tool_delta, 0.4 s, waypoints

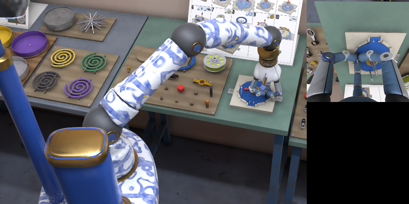R 262 1284 1258, 1 100 1, -66 1 75, 5, tips 0 -11 132, 9 5 131, -9 5 131. Base. Camera 1317, -7 71 70, 99 10 0

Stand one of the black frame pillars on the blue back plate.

R500500503500500500495t500504497i495496496m504498498 B500500500
